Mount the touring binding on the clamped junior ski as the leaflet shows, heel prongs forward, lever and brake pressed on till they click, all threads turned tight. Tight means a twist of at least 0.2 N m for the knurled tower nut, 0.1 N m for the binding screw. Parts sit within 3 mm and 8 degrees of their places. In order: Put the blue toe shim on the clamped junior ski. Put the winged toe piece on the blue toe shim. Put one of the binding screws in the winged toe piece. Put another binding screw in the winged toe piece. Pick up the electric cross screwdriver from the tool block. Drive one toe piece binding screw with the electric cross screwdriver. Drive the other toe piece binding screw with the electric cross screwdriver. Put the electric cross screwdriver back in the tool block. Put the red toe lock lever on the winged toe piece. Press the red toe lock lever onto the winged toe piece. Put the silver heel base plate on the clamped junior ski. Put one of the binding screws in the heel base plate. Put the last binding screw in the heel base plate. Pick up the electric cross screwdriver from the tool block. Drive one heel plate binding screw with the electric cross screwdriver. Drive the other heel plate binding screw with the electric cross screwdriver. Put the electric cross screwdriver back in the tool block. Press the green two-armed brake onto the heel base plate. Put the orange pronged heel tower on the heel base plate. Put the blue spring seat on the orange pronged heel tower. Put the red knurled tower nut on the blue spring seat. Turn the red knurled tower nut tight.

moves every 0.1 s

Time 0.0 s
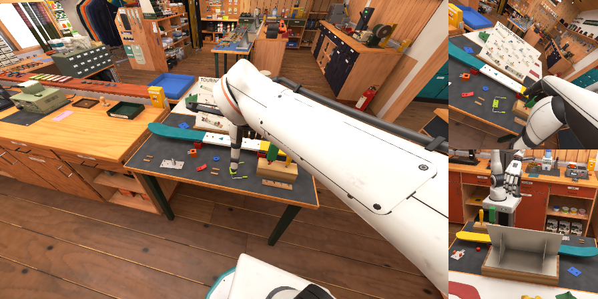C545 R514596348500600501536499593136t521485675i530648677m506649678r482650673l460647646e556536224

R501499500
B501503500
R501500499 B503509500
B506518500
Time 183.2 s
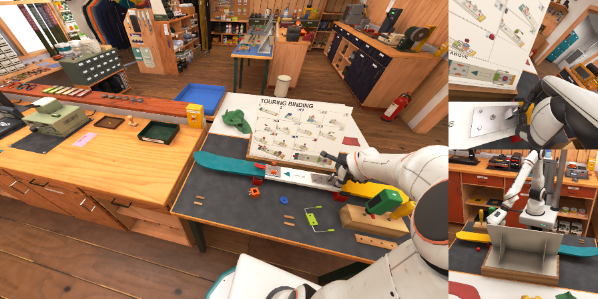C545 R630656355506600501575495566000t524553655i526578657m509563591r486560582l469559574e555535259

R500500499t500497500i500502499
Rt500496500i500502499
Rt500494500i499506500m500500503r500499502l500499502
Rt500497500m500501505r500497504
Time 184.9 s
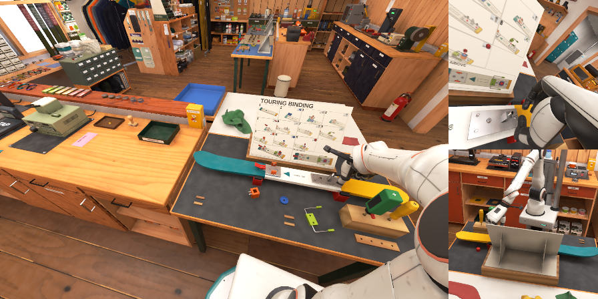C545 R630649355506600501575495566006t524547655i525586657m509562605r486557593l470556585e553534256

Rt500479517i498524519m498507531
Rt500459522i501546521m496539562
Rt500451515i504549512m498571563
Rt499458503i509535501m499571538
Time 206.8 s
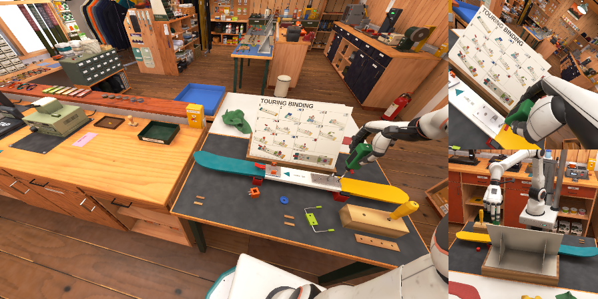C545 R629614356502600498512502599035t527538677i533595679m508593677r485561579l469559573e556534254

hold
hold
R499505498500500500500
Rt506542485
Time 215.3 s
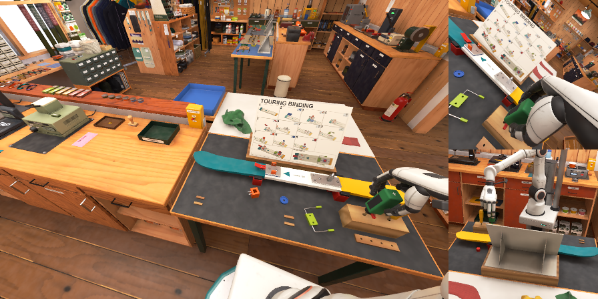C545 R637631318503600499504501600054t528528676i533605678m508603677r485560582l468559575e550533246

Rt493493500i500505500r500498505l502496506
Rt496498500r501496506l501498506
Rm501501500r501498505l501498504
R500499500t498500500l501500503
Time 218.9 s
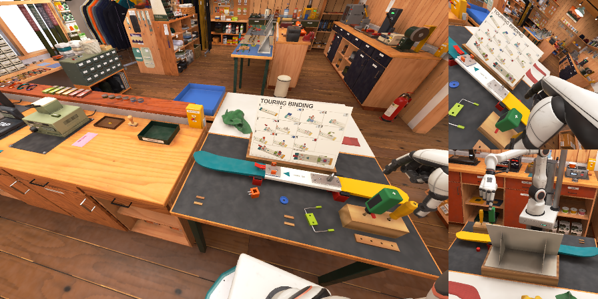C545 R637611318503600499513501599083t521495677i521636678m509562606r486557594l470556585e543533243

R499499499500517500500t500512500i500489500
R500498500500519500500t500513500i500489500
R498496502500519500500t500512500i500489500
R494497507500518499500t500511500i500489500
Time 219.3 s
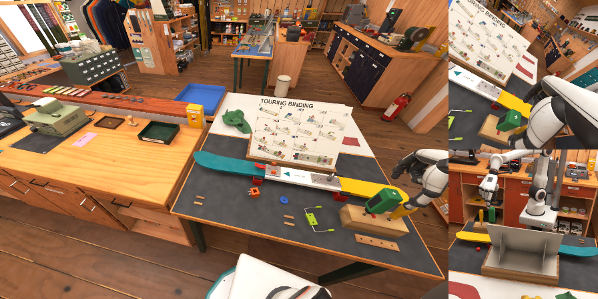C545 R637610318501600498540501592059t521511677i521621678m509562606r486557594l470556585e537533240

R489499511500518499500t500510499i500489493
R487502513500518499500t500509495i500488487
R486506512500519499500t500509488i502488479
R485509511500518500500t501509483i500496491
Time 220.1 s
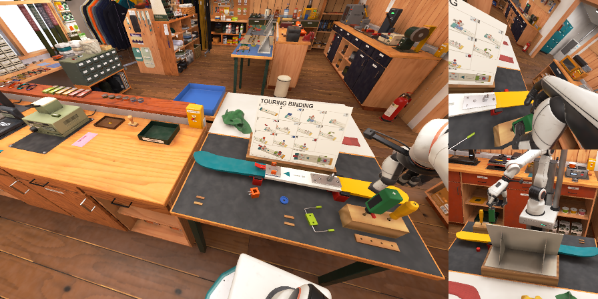C545 R627616327500600498581501558030t522530658i523601657m509562606r486557594l470556585e533535231

R486513506500518500500t500501501i500499499m500500499r499500500l500500499
R486514505500519500500t499502504i501494496m500500498r500500498l500500498
R487514504500519500500t500506502i502491494m500500496r500500496l501501497
R487514504500519500500t501497498i500503499m500500502r500500501l500500501
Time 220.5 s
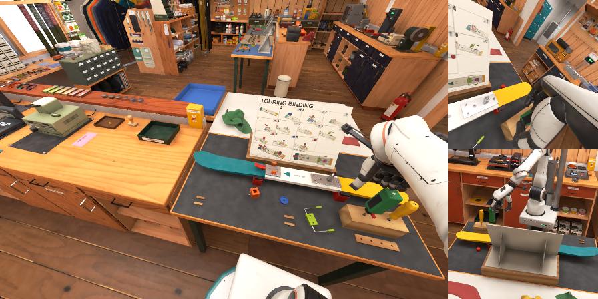C545 R621621330500600499594500533023t522535657i524597656m509562603r486557592l470556583e537534231

R486514504500518500500t501495497i499507501m500500503r500500503
R486515503499518501500m500500503r500500503
R487515501499519501500m500500501r500500501l501500501
R487515501499519501500m500500501
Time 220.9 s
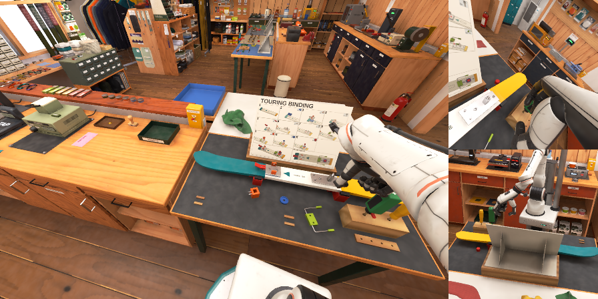C545 R614628331500600499600500501028t523532655i523601656m509562605r486557593l469556584e541533236

R487515500500518501500r500500501
R487516499500518501500
R487516498499519501500
R487515498499519501500
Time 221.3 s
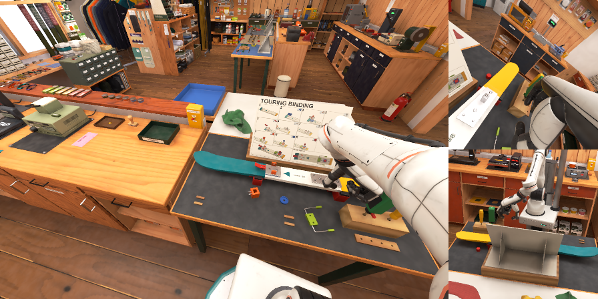C545 R609634331500600500597500476029t523532655i523601656m509562606r486557594l470556584e545533244

R488515498499518501500
R488515496499518501500
R488516496500518501500
R488516496500518501500
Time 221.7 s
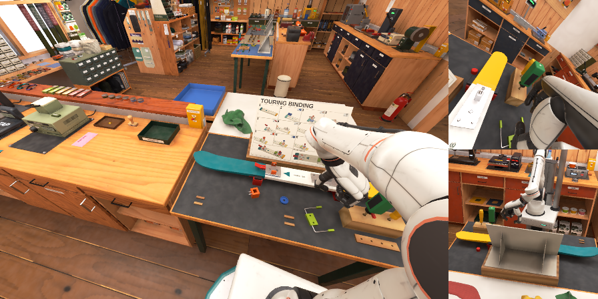C545 R603642330500600500585500447029t523532655i523601656m509562606r486557594l470556584e548534253

R489515494500518501500
R490515493500518500500
R490515493500518500500
R490516493500519501500
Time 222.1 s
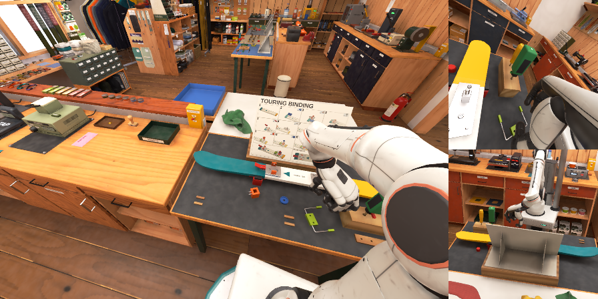C545 R599648328501600501569500427029t523532655i523601656m509562606r486557594l470556584e549535261

R491516493499519501500
R492516492499519501500
R492515491500518501500
R493515490500518500500
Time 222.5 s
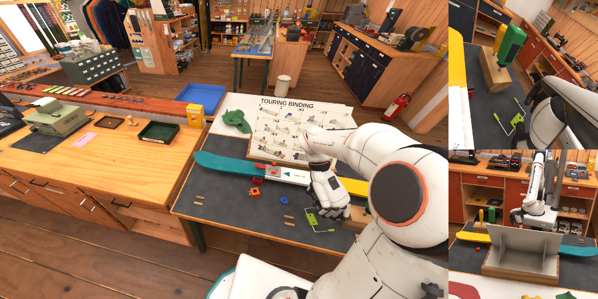C545 R594656324500600500541500409029t523532655i523601656m509562606r486557594l470556584e552537268

R494515491500518500500
R495516492500518501500
R496517492500517501500
R498518494500512500500
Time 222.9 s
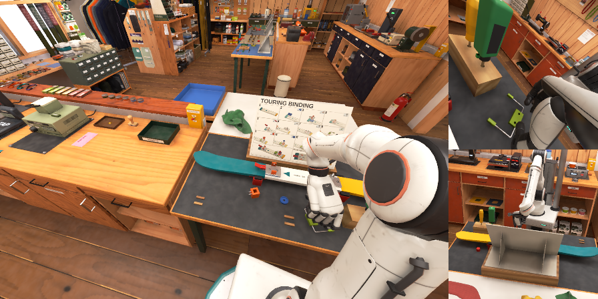C545 R592664321501600500515500401029t523532655i523601656m509562606r486557594l470556584e555539274

R498517496500507500500
R499510497
hold
R500499499501500501500
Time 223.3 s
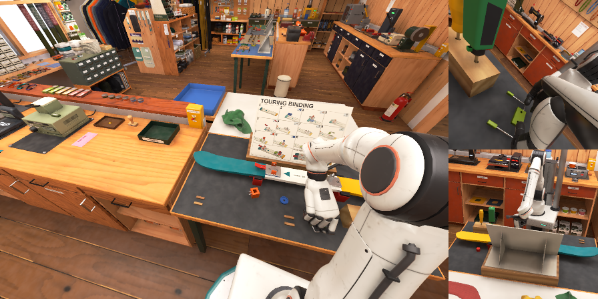C545 R591669320501600500509500400029t523532655i523601656m509562606r486557594l470556584e556540277

hold
hold
R501507499
R501515500
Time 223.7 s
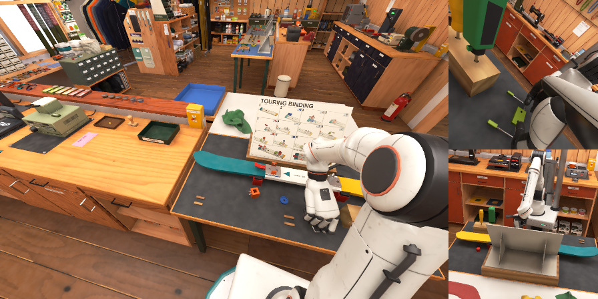C545 R591670320500600500509500400029t523532655i523601656m509562606r486557594l470556584e557540277

R500516500
R500510500
R500505499
hold
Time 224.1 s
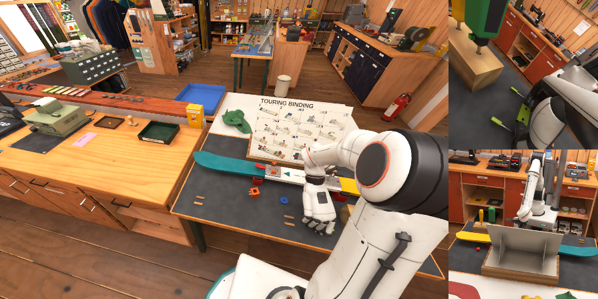C545 R591675320500600500509500400029t523532655i523601656m509562606r486557594l470556584e558542280

hold
Rt500506500i500497500
Rt501508500i501495500
Ri501495500
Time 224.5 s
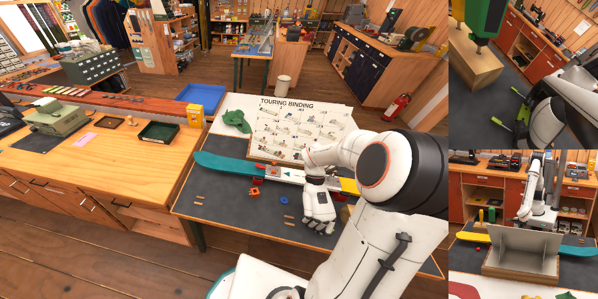C545 R591675320500600500509500400024t524535655i524600657m509562606r486557594l470556584e558542280

Rt500502499i500498499r500500499
Rt501506498i501494497m500500496r500500496l500500497
Rt501510496i502490495m500499495l501500496
Rt501511496i502489496r500500496
Rt501512497m500500495r500500496l501501496
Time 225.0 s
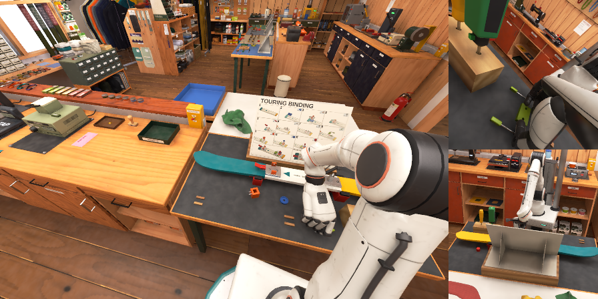C545 R591675320500600500509500400023t524536655i524599656m509561601r486557590l470556581e558542280

Rm500500495r500500496
Rr500501496l501501497
Rt501511496m500500496r500501496l500501497
Rm500500496r500501496l500501497
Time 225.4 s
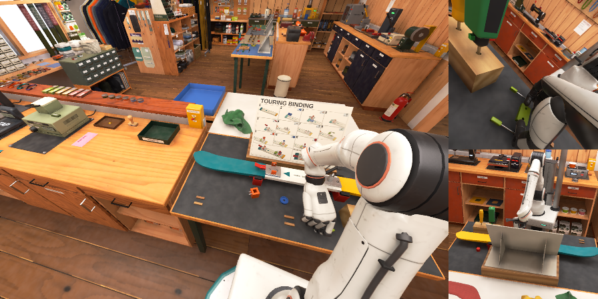C545 R591675320500600500509500400023t524536655i524599656m509561596r486557586l470557577e558542280

hold
Rm500501496r499501497l500501497
R501500498
hold
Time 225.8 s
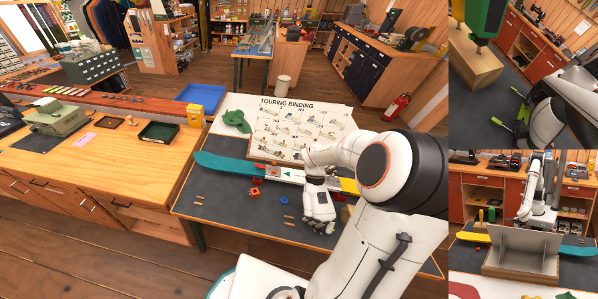C545 R592675320500600500509500400023t524536655i524599656m509562591r486558581l469558573e558542280

Rm500502498r500502498l500501499
hold
hold
R500492500500501500500
R500483501500502500500
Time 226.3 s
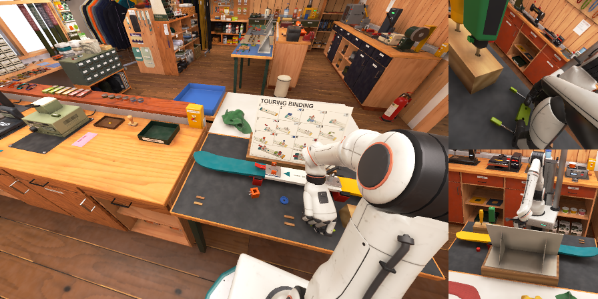C545 R592673320500600501508501400024t524536655i524599656m509564589r486560580l469560572e558541279

R501472509500504500500
R501466517500506500500
R500465529500508500500
R500468537499508500500
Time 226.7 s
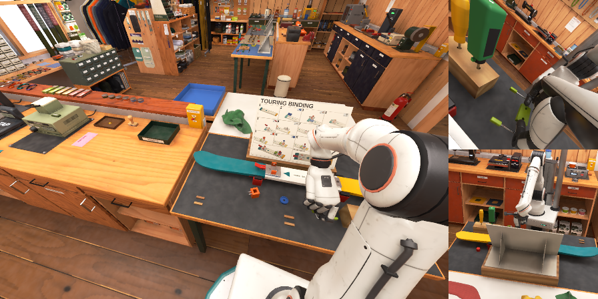C545 R592660328500600501500501400024t524536655i524599656m509564589r486560580l469560572e557541278

R501472543499508500500
R503476545500509500500
R507480545500509500500
R513483544501508500500
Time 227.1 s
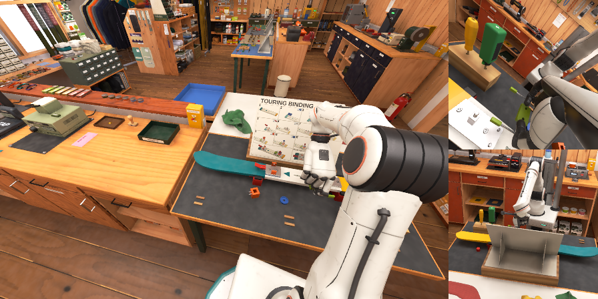C545 R594648349500600499485499401024t524536655i524599656m509564589r486560580l469560572e561548290

R523490540501508500500
R529498533501507500500
R524510520501504500500
R514517507
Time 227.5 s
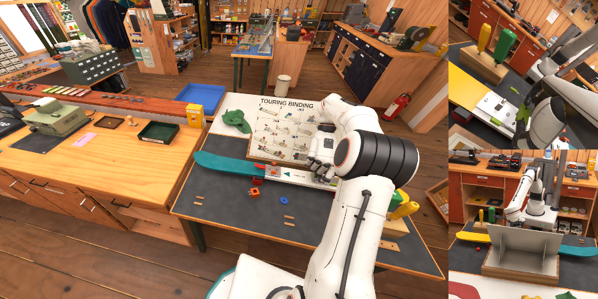C545 R604649361500600498477498403024t524536655i524599656m509564589r486560580l469560572e568559302

R505512501
hold
hold
R500500499501500500500
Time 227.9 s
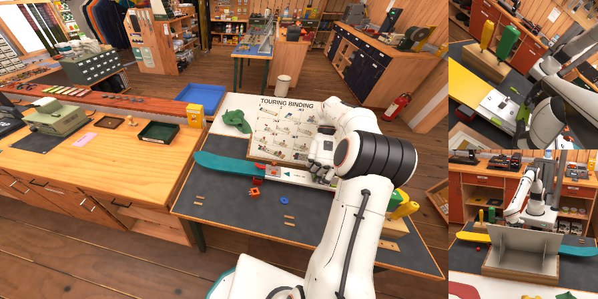C545 R605651361500600499477500403024t524536655i524599656m509564589r486560580l469560572e569560303

R500500499
R501502499
R501505499
R501507499
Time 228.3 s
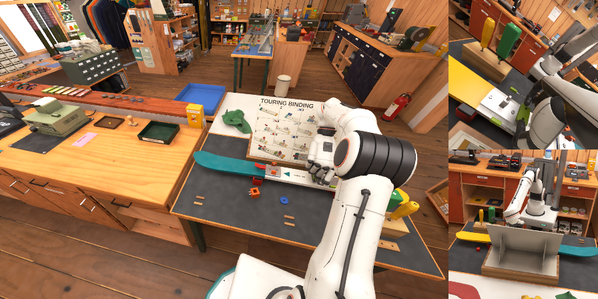C545 R605653361500600500477500403024t524536655i524599656m509564589r486560580l469560572e569561303

hold
R500502499
R500503499
R500504499
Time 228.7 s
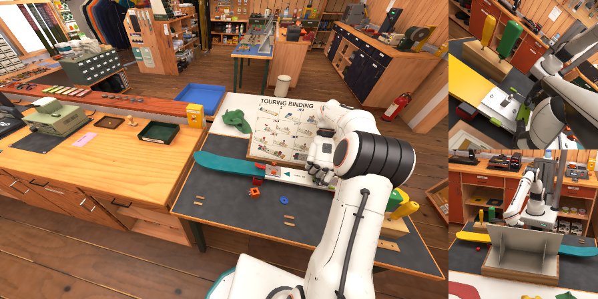C545 R605655361500600500477500403024t523536655i524599656m509564589r486560580l469560572e570561303

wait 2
R500499499
hold
R500500499t502517494i502485495m500500501r499501500
R500502499t503519493i503483494
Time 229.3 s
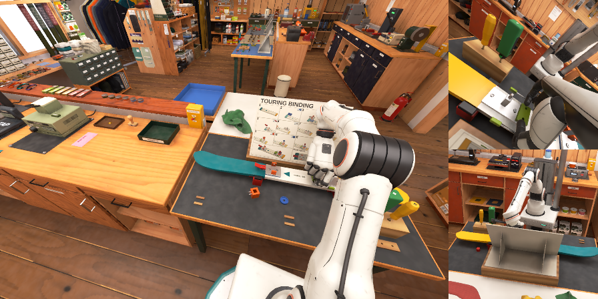C545 R605656361500600500477500403024t524536655i524599656m509564589r486560580l469560572e570561304

R500505499i503482494
R500506499
R500508498m500500499r500501499
R501511498
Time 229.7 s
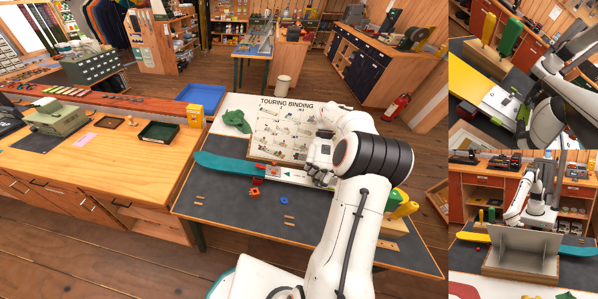C545 R605657362500600500477500403024t524536654i524599656m509564590r485561580l469560572e570562304

R501512499499500500500
R501514499
hold
R501513498
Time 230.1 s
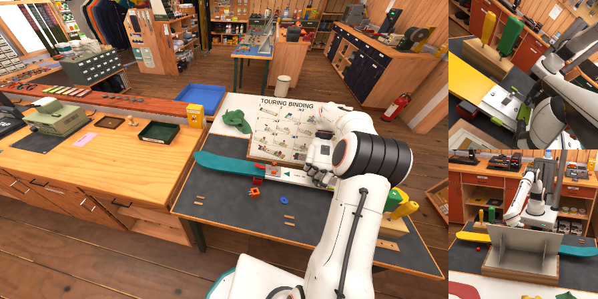C545 R605658362501600500476501403024t524536653i524599655m509564589r486561579l469560572e570562305

R501510498
R501505498
R501501498
R501498498
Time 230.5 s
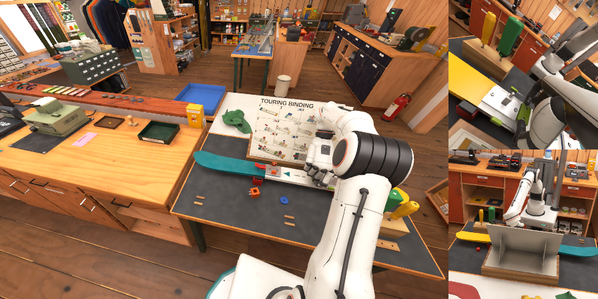C545 R605657361501600500477500403024t524536654i524599656m509564589r486561579l469560572e570562304

R501496499
R501495499
R501495499
hold
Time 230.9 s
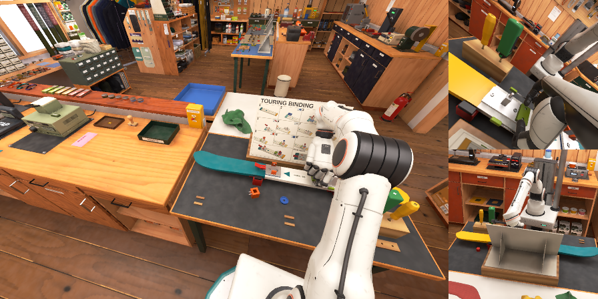C545 R605656361500600499477499403024t524536655i524598657m509564589r486561579l469560572e570562304

hold
R501497499
R501498499t501515495i502486494
R501499498t500505498i500495498
Rt500499500i500501500
Rt500499500
R500499499t500498500i500502500
Rt500497500i500502500
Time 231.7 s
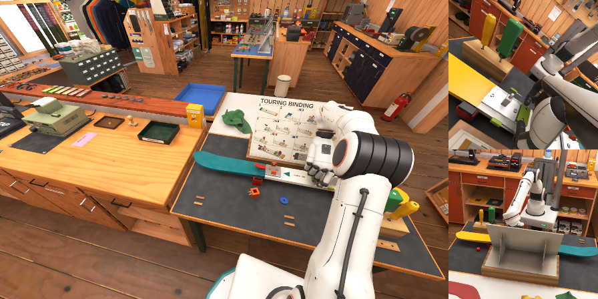C545 R605656361501600499477499403026t523535655i524600657m509564589r486561579l469560572e570562304

Ri500503501
Ri500501500m500499502r500499501l500499501
R500498499m500499508r500498506l501497504
R500492499m500497511r500498505l502496506
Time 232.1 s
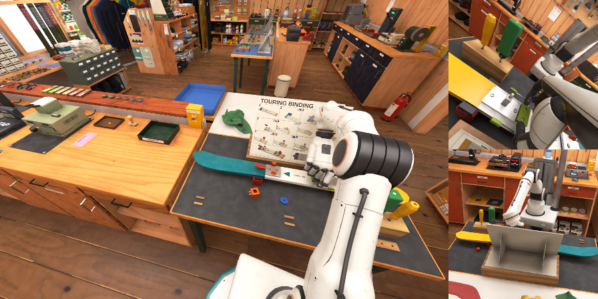C545 R605656361500600499477499403029t523532655i524602657m509563591r486560581l469558574e570562304

R500486499m500498511r500498509l501498507
R500480499m500500508r500500506
R500479499m500501505r500500505l500500503
R500486499r500500503l501500502
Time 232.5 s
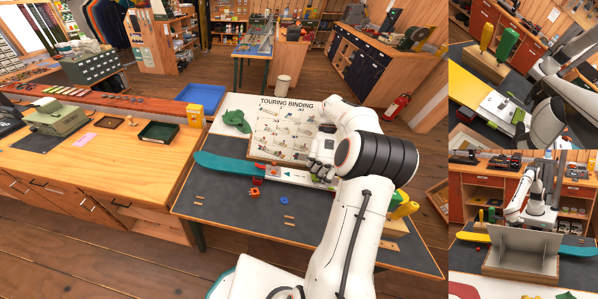C545 R605648361501600500477500403029t523532655i524602657m509562604r486559590l469556581e569560302

R500496499m500500502r500500503l501500502
Rr500499502l500500503
Rr500499502
R498498499500499500500t501505499i500497499l500500502
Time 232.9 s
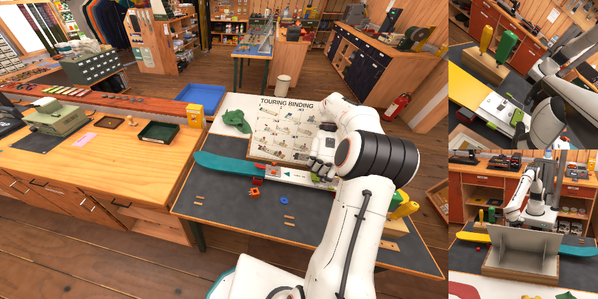C545 R605648361500600499477499403029t523532655i524602657m509562605r486558593l469556584e569560302

R488492497500496498500t501506500i500495500
R476486495500493496500i500495500
R462489492499489493500t500502499i500498499
R453495490499487491500t500508497i501492497m500500497r500500498l501500498
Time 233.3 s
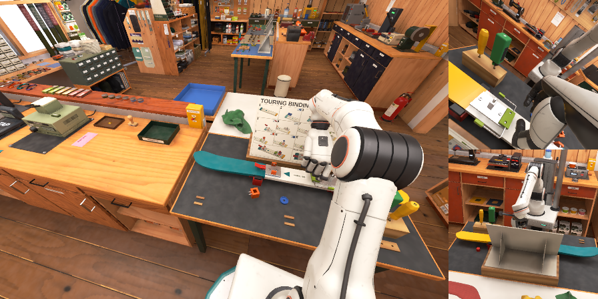C545 R596644360506600500487500401020t524538655i524597657m509562605r486557593l469556585e561554298

R448500490499486491500t500500499i501497499m500499500r500500501l501500500
R448502489499485491500t500505499i501492498m500500497r500500498l501500498
R449505488500485491500t500496502i500503502m500500502r500500501l500500501
R450506488501486492500
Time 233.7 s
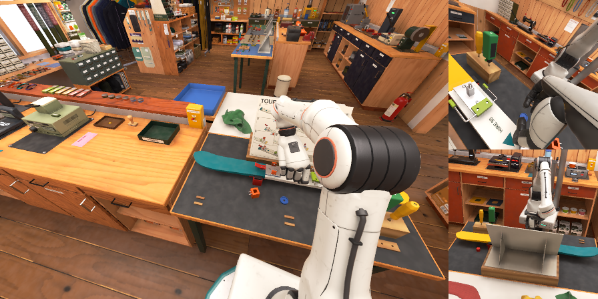C545 R574645356522598503510501401013t524542653i525591655m509562603r486557592l470556583e547546290

R450507489501490495500
R449508489500493497500i499501500
R452509490500497499500
R453512491
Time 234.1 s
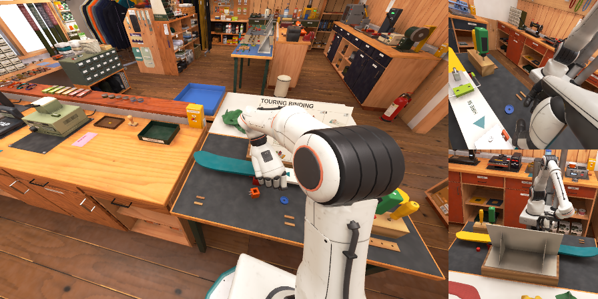C545 R552649352528596507522500402019t524538655i524595656m509562605r486557593l470556584e538545287

R456517492
R460522494
R475524497
R489522499500500502500
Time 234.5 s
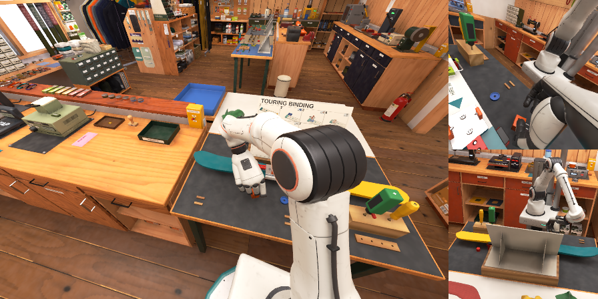C545 R536656350529596507522500402019t524538655i524595656m509562605r486557593l470556584e531548291

R498513499
hold
hold
hold
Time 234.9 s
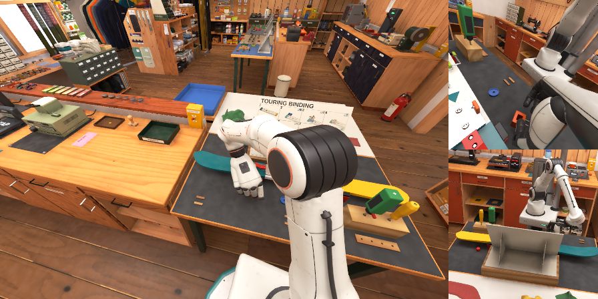C545 R535661350528596507522500402019t524538655i524595656m509562605r486557593l470556584e531549292

hold
hold
R500508500
R500517500
